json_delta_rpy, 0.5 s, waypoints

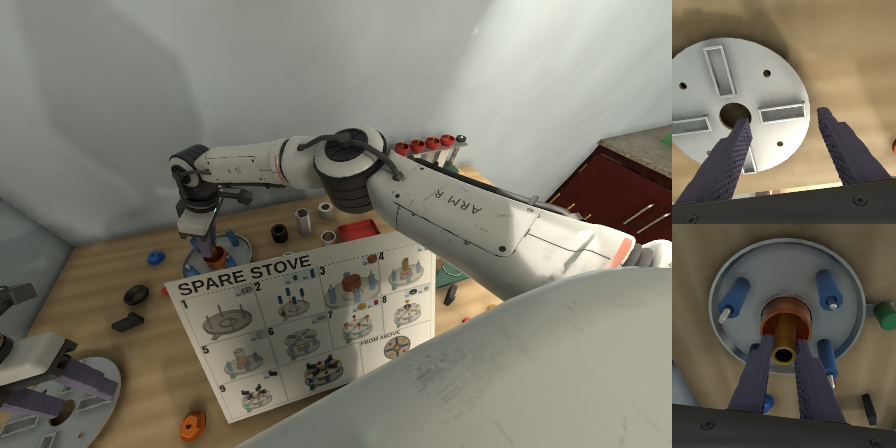R 585 132 892, 11 29 -95, -93 37 0, 23. L 347 359 879, -15 2 -99, -11 -99 0, 70. Base. Head -24 49. Camera 141 -32 1369, 60 -27 -75, -41 -91 0

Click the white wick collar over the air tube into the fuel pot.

{"right": {"position": {"x": 0.2, "y": -0.8, "z": 10.6}, "grip": 0.26}, "left": {"position": {"x": 0.1, "y": 0.0, "z": -0.1}}}
